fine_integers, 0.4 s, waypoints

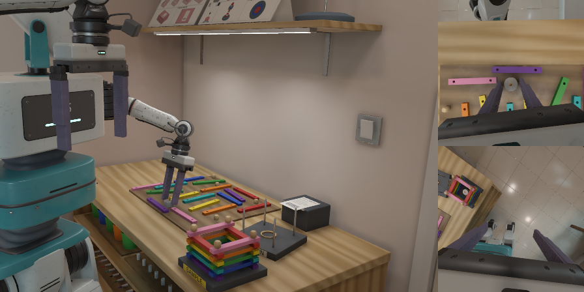R 356 -110 405, 0 0 -100, 0 -100 0, 128. L 76 520 34, -8 -23 -97, -95 31 1, 48. Base. Camera 925 -667 572, -47 85 -23, 87 49 3
35605,-10951,40544,-31406,4,6,12800,7645,51950,3432,17239,-23746,2046,4788,0,0,0

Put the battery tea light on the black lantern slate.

35614,-10979,40537,-31408,0,12,12800,7673,51985,2816,17239,-23735,2040,4788,-5,-3,0
